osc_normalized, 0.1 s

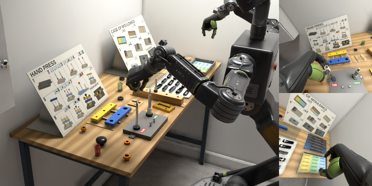R 337 -419 234, 0 1 -100, 94 -34 0, 27, tips 15 18 125, 15 76 126, 7 44 74, -10 40 66, -21 39 60. L 388 388 216, 10 -34 -94, -96 -27 -1, 8, tips 15 -36 124, 23 -61 125, 6 -58 125, -10 -43 56, -22 -42 51. Base. Camera -186 1581 828, 39 -81 -43, -90 -44 2

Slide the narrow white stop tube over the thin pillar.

[0.017, 0.000, -0.005, 0.000, 0.004, 0.000, 0.44, 0.000, 0.000, 0.000, 0.000, 0.000, 0.000, 0.000, 0.000, 0.000, 0.000, 0.000, 0.000, 0.000, 0.000, 0.000, 0.017, 0.000, -0.007, 0.000, 0.004, 0.000, 1.00, 0.000, 0.000, 0.000, 0.000, 0.000, 0.000, 0.000, 0.000, 0.000, 0.000, 0.000, 0.000, 0.000, 0.000, 0.000, 0.000, 0.000, 0.000]
